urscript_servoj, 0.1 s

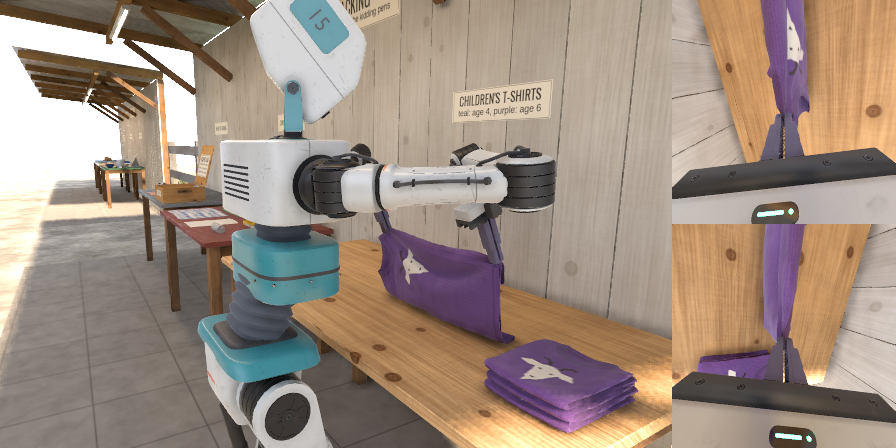R joints 96 54 -88 118 -107 83 -24, 502 -216 232, 42 0 -91, 91 0 42, 4. L joints 106 56 -101 119 -104 76 -24, 502 230 230, 43 0 -90, -90 -1 -43, 4. Torso joints 380. Base. Camera -371 -959 506, 49 85 -18, 87 -50 0
servoj([1.6683, 0.9371, -1.5410, 2.0669, -1.8626, 1.4506, -0.4273]) # right
rq_move(247) # right
servoj([1.8546, 0.9688, -1.7675, 2.0747, -1.8110, 1.3332, -0.4214]) # left
rq_move(248) # left
set_torso([0.380])
set_base([0.000, 0.000, 0.0000])

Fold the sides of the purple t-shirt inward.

servoj([1.6513, 0.9454, -1.5477, 2.0922, -1.8601, 1.4575, -0.4118]) # right
rq_move(250) # right
servoj([1.8420, 0.9760, -1.7745, 2.1008, -1.8097, 1.3414, -0.4054]) # left
rq_move(251) # left
